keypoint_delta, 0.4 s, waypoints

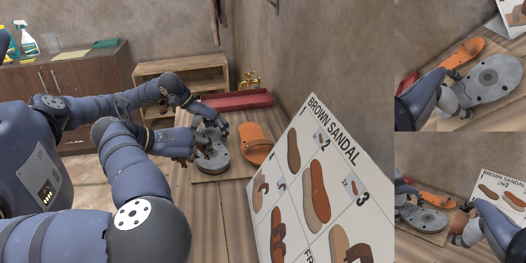R -61 396 578, 28 87 41, 95 -31 1, 61, tips 16 9 124, 24 85 125, 6 85 125, -10 43 55, -22 42 50. L -17 483 784, 0 100 -9, -100 0 -1, 89, tips 15 6 124, 23 -96 126, 6 -100 125, -10 -40 66, -22 -39 59. Camera 518, -6 50 86, 99 12 0

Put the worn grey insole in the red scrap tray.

R500500501513495499485504499t503538492i499480497m500482496r500499500l500500500 L500502500515499501481500501t500490500i500507500m500508500r500500500l500500501
